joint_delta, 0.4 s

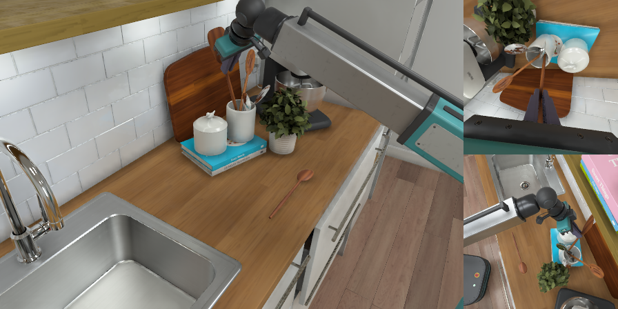R joints -25 110 324 -24 -76 14, 942 302 315, 65 -14 -75, -9 96 -25, 10. Torso joints 619. Camera 7 829 692, 72 -43 -55, -50 -87 3

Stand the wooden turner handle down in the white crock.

R498493500493496504491
